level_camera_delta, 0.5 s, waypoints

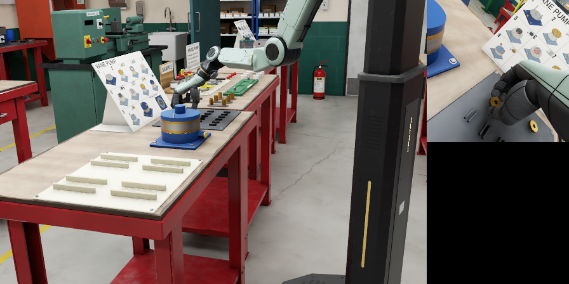R -124 453 1819, -5 100 0, -100 -5 0, 21, tips 20 35 149, 31 75 150, 8 76 150, -13 49 70. Base. Camera 490, -1 30 95, 100 2 0

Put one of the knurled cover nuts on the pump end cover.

R509419396500468500485t502520494i499490497m500490496r500501497 B500500500
